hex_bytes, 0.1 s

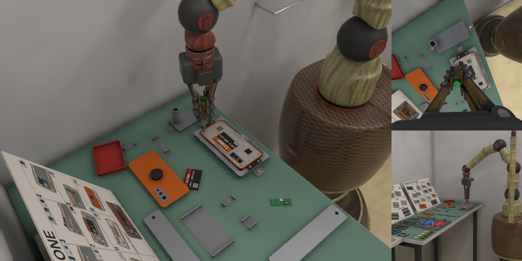R -6 624 659, 1 100 0, 98 -1 22, 10. Base. Camera 1567, -3 72 69, 100 4 0

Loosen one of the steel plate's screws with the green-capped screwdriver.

8028088017FB804546FFE800800800
